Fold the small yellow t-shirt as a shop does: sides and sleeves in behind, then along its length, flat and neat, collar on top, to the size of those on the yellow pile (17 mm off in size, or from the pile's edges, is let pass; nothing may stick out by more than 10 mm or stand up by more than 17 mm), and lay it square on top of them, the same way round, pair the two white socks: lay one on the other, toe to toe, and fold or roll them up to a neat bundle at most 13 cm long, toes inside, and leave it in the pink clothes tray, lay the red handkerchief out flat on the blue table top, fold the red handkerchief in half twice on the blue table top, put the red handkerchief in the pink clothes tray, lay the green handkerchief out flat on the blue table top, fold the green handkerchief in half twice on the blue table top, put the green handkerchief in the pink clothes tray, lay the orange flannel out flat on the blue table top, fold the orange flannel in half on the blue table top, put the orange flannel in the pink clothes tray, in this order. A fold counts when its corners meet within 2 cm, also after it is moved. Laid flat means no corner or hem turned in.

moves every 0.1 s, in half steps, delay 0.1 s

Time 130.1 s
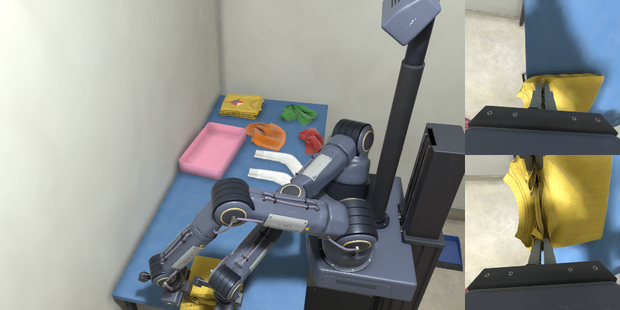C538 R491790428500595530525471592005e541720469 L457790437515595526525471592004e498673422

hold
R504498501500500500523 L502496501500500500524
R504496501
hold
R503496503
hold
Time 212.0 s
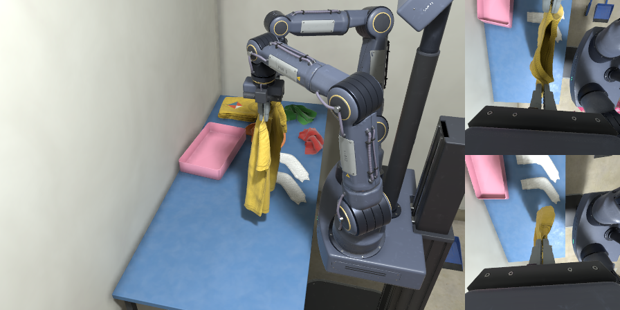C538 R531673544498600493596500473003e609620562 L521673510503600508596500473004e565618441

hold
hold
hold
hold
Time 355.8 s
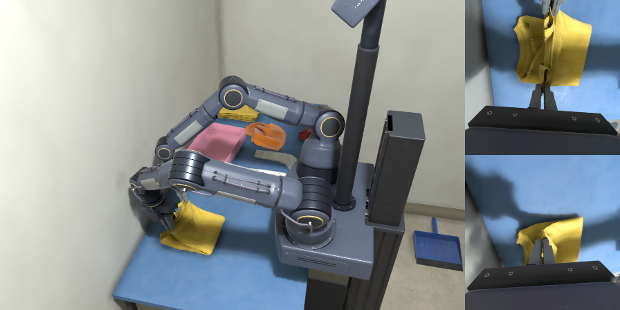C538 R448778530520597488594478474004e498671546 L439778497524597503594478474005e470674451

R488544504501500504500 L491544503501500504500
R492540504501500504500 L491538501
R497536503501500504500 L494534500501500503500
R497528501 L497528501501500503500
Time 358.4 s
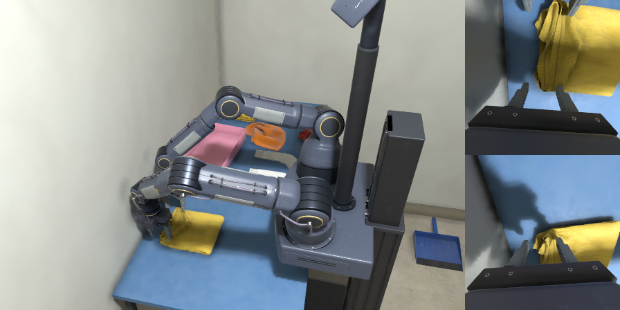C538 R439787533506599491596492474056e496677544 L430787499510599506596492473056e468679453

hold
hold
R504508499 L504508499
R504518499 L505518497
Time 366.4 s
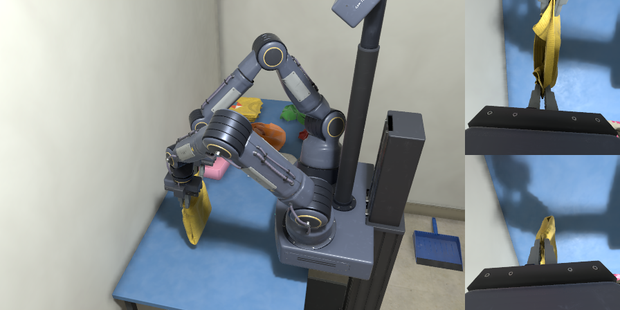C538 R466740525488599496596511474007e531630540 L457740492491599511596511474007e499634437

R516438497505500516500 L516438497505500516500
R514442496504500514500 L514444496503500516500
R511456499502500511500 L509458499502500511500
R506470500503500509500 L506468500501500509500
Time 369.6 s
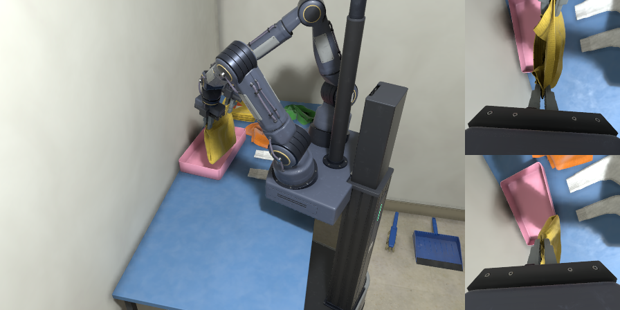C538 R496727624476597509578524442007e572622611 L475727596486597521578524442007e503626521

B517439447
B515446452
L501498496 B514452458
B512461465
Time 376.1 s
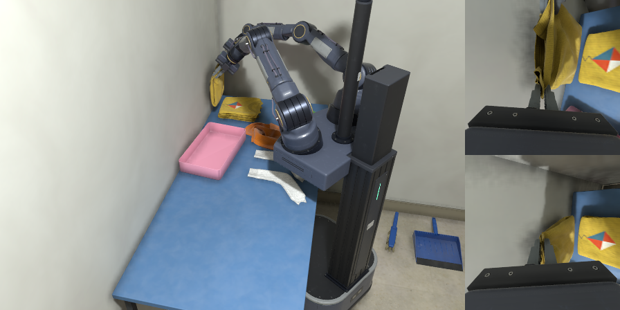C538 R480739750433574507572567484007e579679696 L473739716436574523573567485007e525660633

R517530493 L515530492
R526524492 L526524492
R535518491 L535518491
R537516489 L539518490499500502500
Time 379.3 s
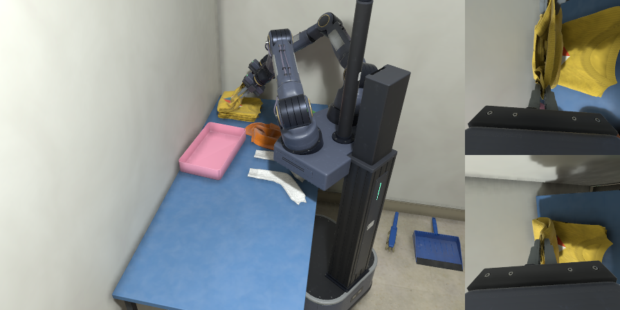C538 R512764743429570508569571485007e611676710 L505764709433570524569571485007e547665641

R522518492501500504500 L522518492501498504500
R522518492 L522520492
R521520494501500504500 L519520494501500504500
R517520493501500504500 L519522494
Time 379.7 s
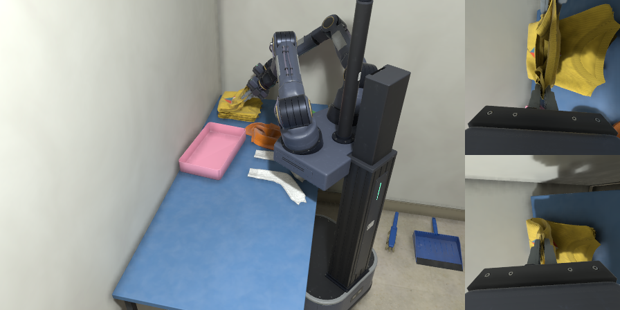C538 R517768742428568508567573486007e616680712 L509768708431569523567573486007e552669643

R519522494501500504500 L519522494503500503500
R519522494 L519522494503500503500
R519522494503500503500 L519522494501500504500
R517522493503500505500 L517522493501500504500
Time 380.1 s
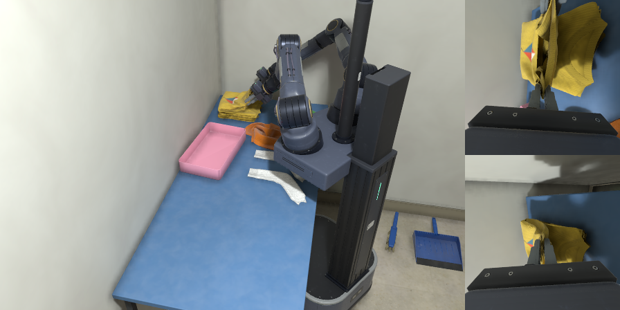C538 R521773741426567508565574486007e622685714 L513773707429567524565574486007e556673644

R516522495 L515522492
R515520494501500503500 L515520494501500503500
R510514495501500503500 L512514496501500503500
R509510497 L508510494
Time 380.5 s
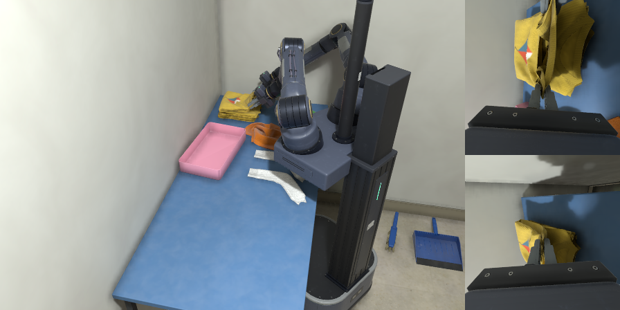C538 R524778740424565509564576487007e627691715 L517778707428565525564576486007e560677645

hold
hold
hold
hold
R501498498
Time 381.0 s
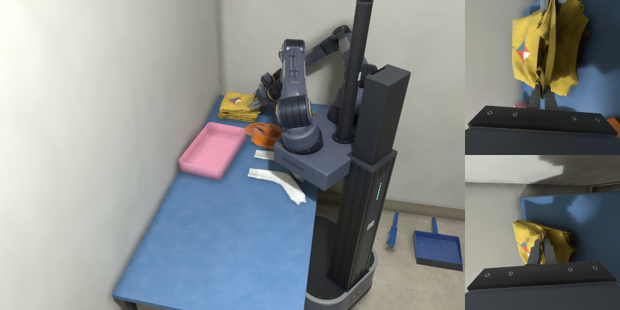C538 R525779740424565509563576486007e627692715 L517779706428565525563576486007e560677645

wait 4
L501500498499500502500
hold
hold
R501500498500500500516 L501500496502500501516
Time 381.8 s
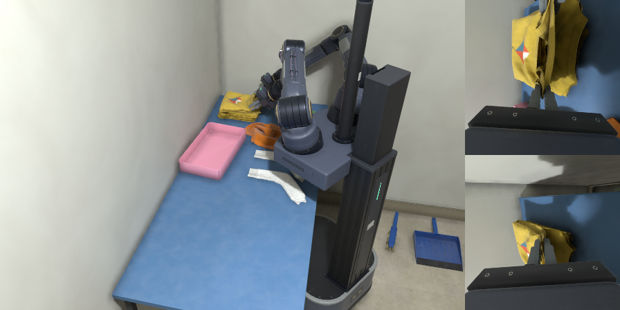C538 R525779740424565509563576486007e627692715 L518779706427564524563576486007e560678646

R501502496 L501502496
R501502496
hold
hold
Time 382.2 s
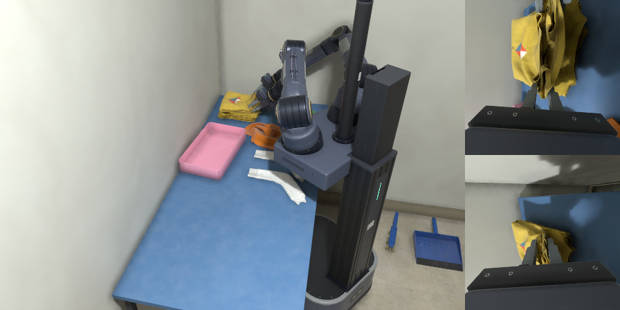C538 R525780740424565509563576486023e628692715 L518780706427564525563577487023e561678646

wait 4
R505498497 L506498496
R512498496 L512498496499500497500
R522496492501500498500 L521498494
R527496490499500496500 L526498492499500496500
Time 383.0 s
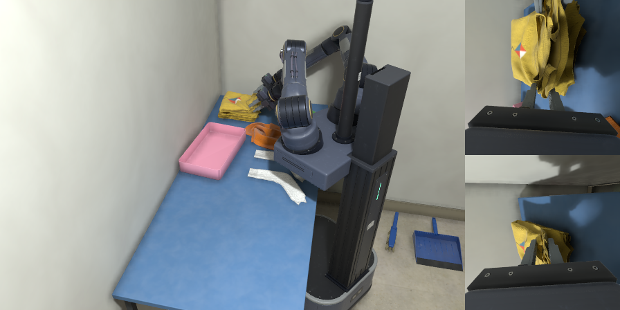C538 R527780740424565509563576486023e630692715 L519779706428565525564576486023e561678645

R533496490498500493500 L533496490500500494500
R535496491499500491500 L535494491499500491500
R537494491499500489500 L537494489498500489500
R533492490498500489500 L533492490498500489500
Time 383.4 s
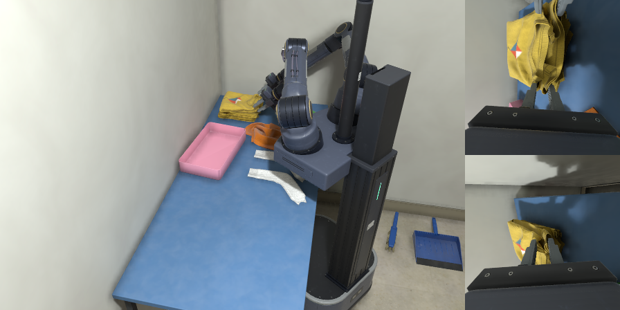C538 R534779739428569509567573486023e632685714 L526779705431568524567573485023e562674644

R533486490496500486500 L533488490498500487500
R532480492497500484503 L531482489497500484500
R526476492497500484500 L528476493497500484500
R520474492497500484500 L521472494497500484503
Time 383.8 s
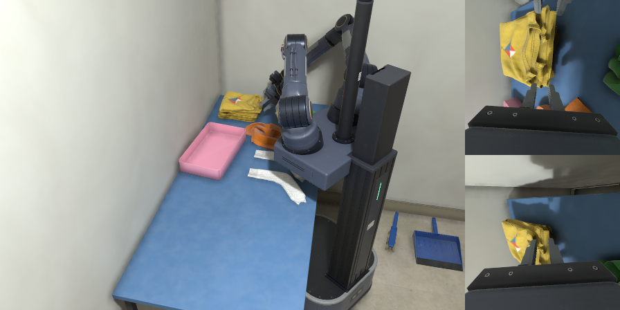C538 R541776737435576507574565484023e628674711 L533776703439576522574565484023e560668642

R515472494497500484500 L515472494497500484500
R510470495497500484500 L508470496497498484504
R506468496495500484500 L506470496497498484500
R505466497497500484500e464460475 L506468496497500484503
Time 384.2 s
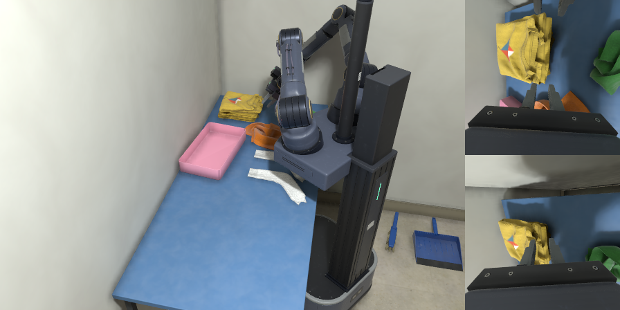C538 R544771736444583505581556482026e621662706 L536770703448583520581556483027e553662640

R505464497497500484500e468462475 L504466495497500484500
R506466496497500484503 L505464497497500484500
R504466495497500484500 L505466497497500484500
R503468497498500487504 L503470497498500487500
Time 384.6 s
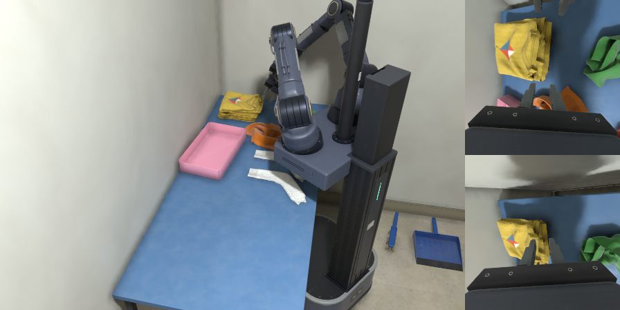C538 R545764736454589503587546481026e614654700 L537763702458589518587545482028e545657636

R503474497499500489500 L503474497499500491500
R503480497498500493500 L503480497498500493500
R501488498 L501488498
hold
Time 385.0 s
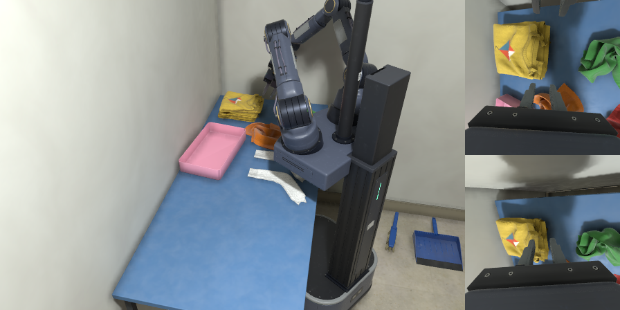C538 R545759736460592501590539480030e612651697 L538759702464592517590539481028e541654635

hold
hold
R497500497501498503500 L497500497503502503500
R492502497501498509500 L492502497506502508500
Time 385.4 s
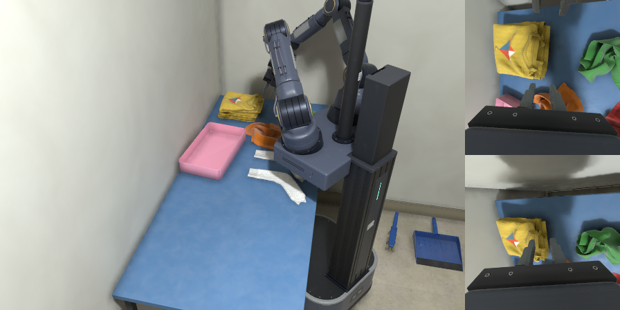C538 R545759736459591501590540481030e612651698 L538759702463591518590540481028e542654634

R489506496503500516500 L487506500508502515500
R486510497503500522500 L483510501510504520500
R482512498504498525500 L480514502511506523500
R480516497504498527500 L478516503513506525500e545516511
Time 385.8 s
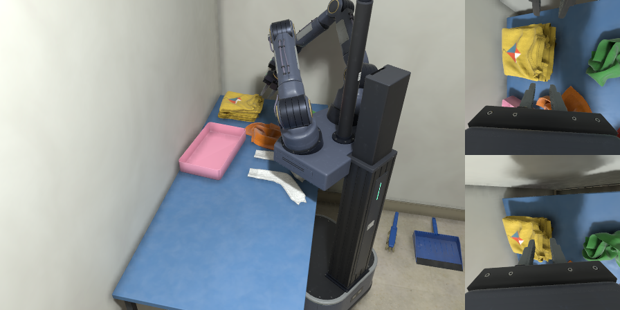C538 R542761736447585502583553482030e619656702 L534761703452584525583553481028e549655636

R478518497503498528500 L478518503514506526500
R480520497503498528500 L480520504514506526500
R480520497506498527500 L482520504513506525500
R479522495504500527500 L479522506513504525500
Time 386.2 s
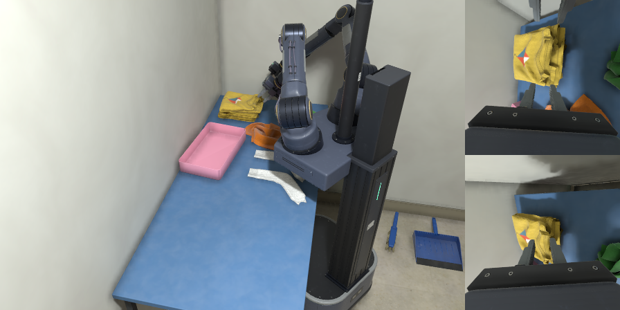C538 R537766736431572504571569485030e631670710 L530765704439571535571569484028e561660638

R480524497504500520500 L479526506511504518500
R482528498502500513500 L484530505507504511500
R481532494502500507500 L485532506503502505500
R483532494 L487532506501500503500
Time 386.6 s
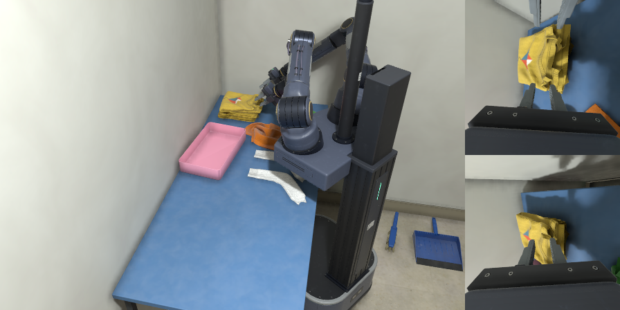C538 R533772736423564505563576486030e636685714 L526772706433563540563576486028e567668641

R487528496 L490528505
R491520495 L492520504
R495510496 L496510501
hold
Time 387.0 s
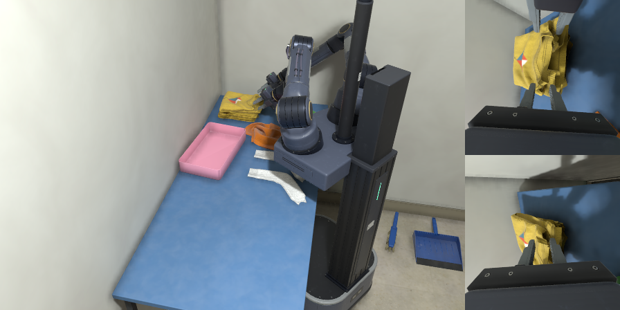C538 R531777735423564505563577486030e634690714 L524777708433562540563577487028e567673643

hold
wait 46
R496502499 L496502499
R492504499 L492506499
R487506500 L487506500
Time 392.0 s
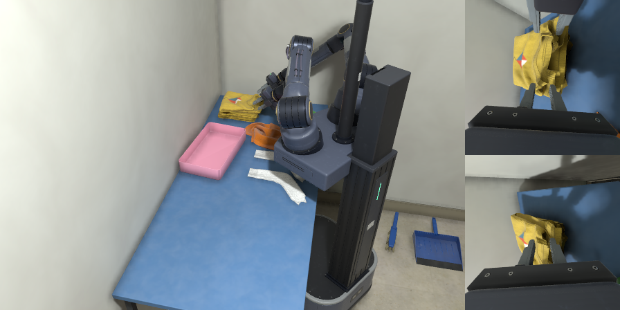C538 R531777736423564505563577486030e634690715 L524777708433562540563577487028e567674643

R487504502 L487504502
R487502502 L487502502
R487500500 L487500500
R487500500 L487500500
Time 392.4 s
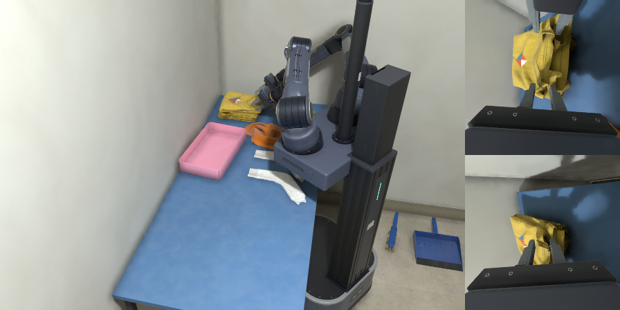C538 R528778736423564505563577486030e631691715 L521778708433562540563577487028e565675644

R487498502 L487498502
R487498502 L487498502
R487498500 L487498502
R492498499
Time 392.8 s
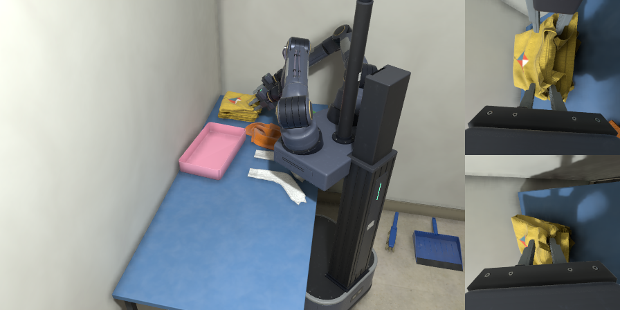C538 R525778737423564505563576486030e628692715 L519778709433562540563577487028e564675644

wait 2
L499498497
R501498498500500500495 L499498497500500500496
R501500498
R503500497500500500490 L503500497500500500491
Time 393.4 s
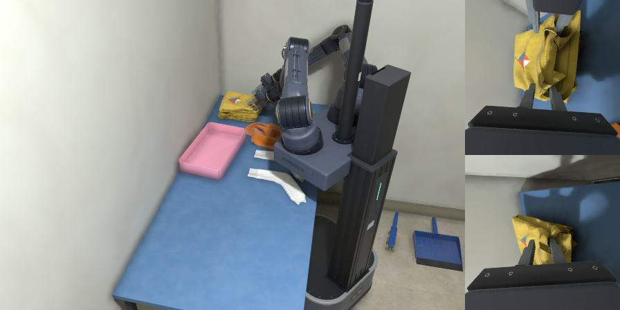C538 R524778737423564505563576486030e628692715 L518779709433562540563577486028e563675645

R503502497 L503502497
R503502497500500500485 L505504497500500500496
R503502497 L503502497
R503502497500500500495 L504502495500500500495
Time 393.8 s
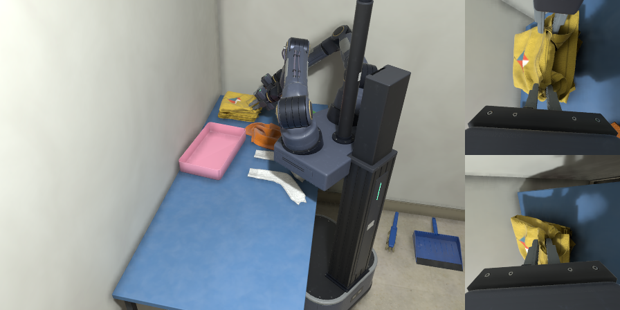C538 R525779737423564505563576486015e628692715 L519779709433563539563576486015e564676645

R503502497 L504502495
R503502497500500500495 L505504497500500500495
R506502496502500501495 L505504497500500500495
R506504496 L506504496
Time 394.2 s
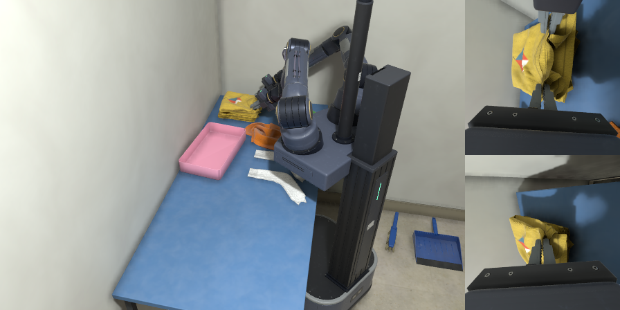C538 R526780737423564505563576486003e629693715 L519780709433563539563577486004e564677645

R503504497500500500500 L503502497
hold
R501498498
hold
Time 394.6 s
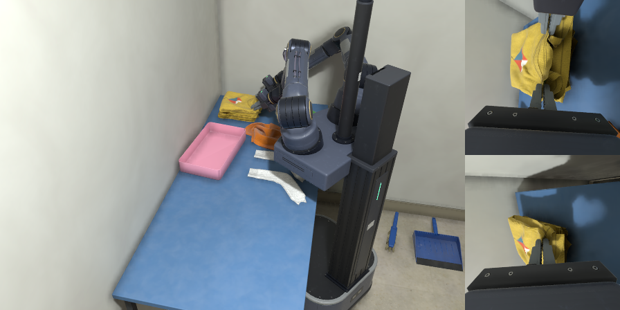C538 R526781737423564505563577486003e630694715 L520781709433563539563577486004e565677645

hold
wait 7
R503498497 L504500495
R508498496 L508498494
R513496494 L513496494
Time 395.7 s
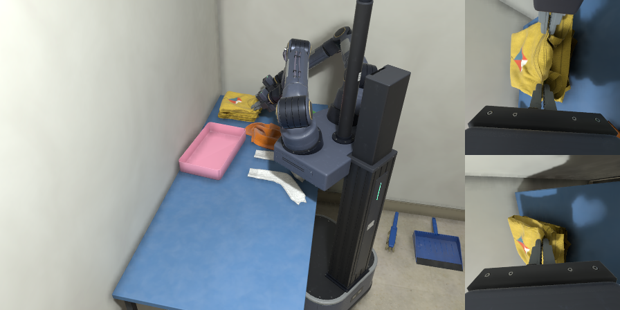C538 R527781737423564505563577486003e630694715 L521781709433563539563577486004e565677645

R513492494 L515494494
R511488493 L510488495
R508482496 L506482496
R505476497 L504478495
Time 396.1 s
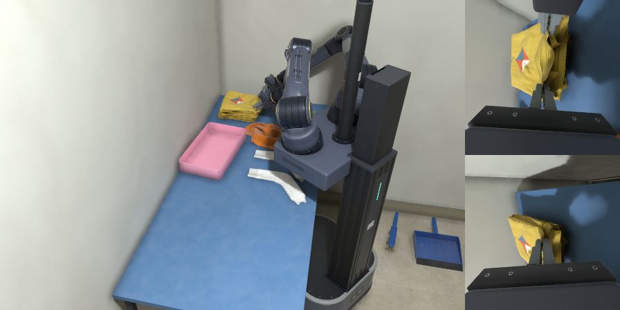C538 R530779736423564505563577486003e633692715 L523779708433563539563577486004e566675644

R505474497 L504474495
R506476496 L502476494
R506482496 L504480495
R508492496 L506492496
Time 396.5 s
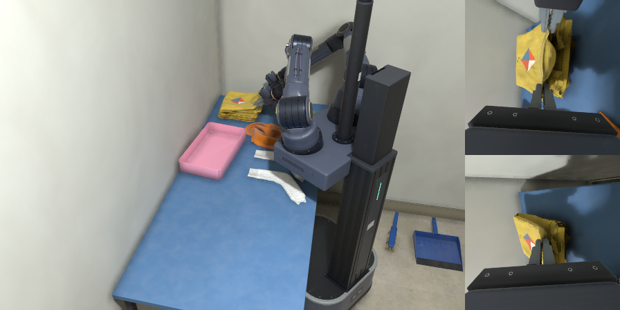C538 R531774736423564505563577486003e634687714 L524774708433563539563576486004e566671643

R509504497 L508504496
R509512497 L508514494
R508518496 L508518496
R506518496 L504518495
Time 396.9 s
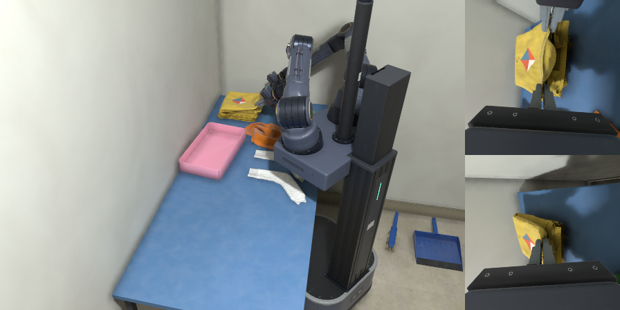C538 R533777736423564505563577486003e636690714 L525777707433563539563576486004e568673643

R503516497 L501516496
R501512498 L501512496
R501508498 L499508497
L499504497
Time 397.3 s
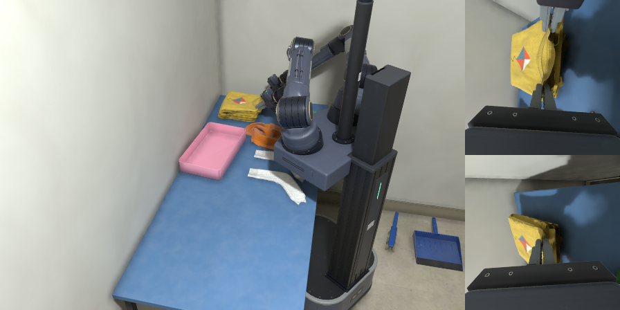C538 R533780736423564505563577486003e636692715 L526780707433562539563577486004e568676644

hold
hold
R494498498 L496498499
R490500499 L492498499
R489500501 L487500500
